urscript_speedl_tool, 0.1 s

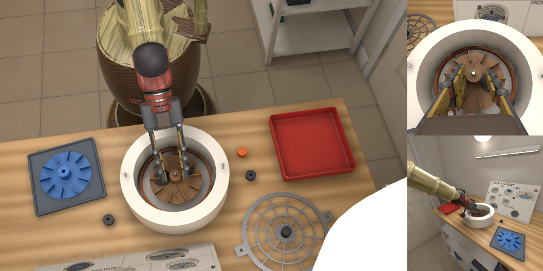R -77 948 404, 15 73 -67, -98 0 -22, 38. Camera 1025, 0 88 47, 100 0 0

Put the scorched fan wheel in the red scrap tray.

speedl(in_tool([0.003, -0.010, 0.001, 0.00, 0.00, 0.00]), a=5)
rq_move(216)
